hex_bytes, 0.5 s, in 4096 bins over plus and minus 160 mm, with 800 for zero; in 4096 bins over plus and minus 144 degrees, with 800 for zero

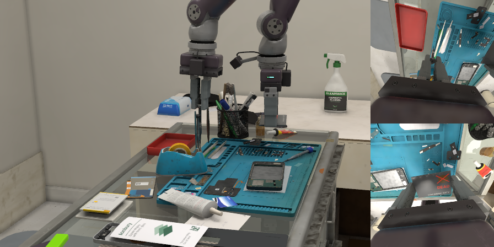R 198 389 1466, 0 100 0, 17 0 98, 90. L 24 354 1474, -7 100 -2, 94 6 -33, 14. Base. Camera 486, -1 26 96, 100 3 0

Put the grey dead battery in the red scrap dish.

80080080080080080024080780783B800800800FFF800800800
